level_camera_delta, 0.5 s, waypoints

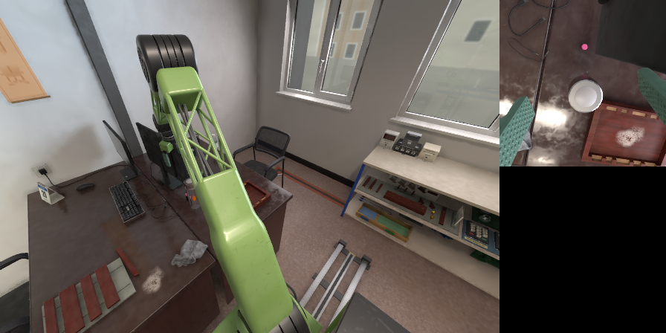R -432 578 898, -10 98 19, 29 -15 94, 104. Base. Camera 979, 0 58 81, 100 0 0

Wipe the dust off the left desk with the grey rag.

R500500500 B500488500
